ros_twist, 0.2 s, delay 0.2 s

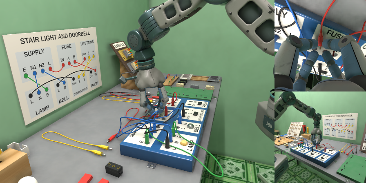R 467 -235 78, -17 4 -98, -82 -56 12, 20, tips 0 -19 157, 19 0 157, 0 20 158, -19 0 158. Base. Camera 651 449 396, -16 -93 -33, -98 18 -5

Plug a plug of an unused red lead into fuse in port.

twist: {linear: {x: -0.001, y: 0.002, z: -0.012}, angular: {x: 0.01, y: -0.01, z: 0.01}}
gripper: {position: 0.021}
thumb: {thumb_x: 0.000, thumb_y: 0.000, thumb_z: 0.000}
index: {index_x: 0.000, index_y: 0.000, index_z: 0.000}
middle: {middle_x: 0.000, middle_y: 0.000, middle_z: 0.000}
ring: {ring_x: 0.000, ring_y: 0.000, ring_z: 0.000}
cmd_vel: {linear: {x: 0.000, y: 0.000}, angular: {z: 0.00}}
